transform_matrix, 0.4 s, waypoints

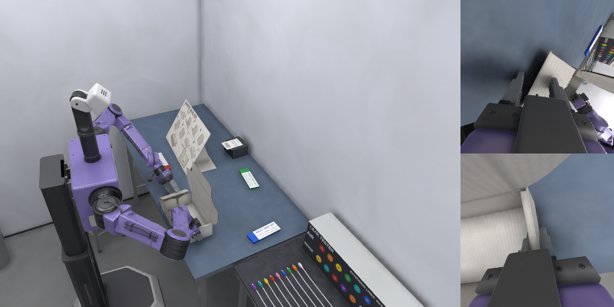R 445 -168 824, 42 5 -91, 12 -99 0, 13. L 406 155 840, 38 -63 -68, 36 -58 73, 54. Base. Camera 113 -1267 2222, 31 73 -61, 93 -36 4
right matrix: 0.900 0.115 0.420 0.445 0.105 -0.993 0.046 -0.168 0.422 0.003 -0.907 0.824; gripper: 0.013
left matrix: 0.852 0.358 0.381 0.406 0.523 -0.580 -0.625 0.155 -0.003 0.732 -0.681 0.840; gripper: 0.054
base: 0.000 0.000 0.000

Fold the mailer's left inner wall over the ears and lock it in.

right matrix: 0.894 0.123 0.432 0.445 0.111 -0.992 0.053 -0.168 0.435 0.000 -0.900 0.823; gripper: 0.009
left matrix: 0.872 0.308 0.380 0.410 0.488 -0.606 -0.628 0.126 0.037 0.733 -0.679 0.872; gripper: 0.051
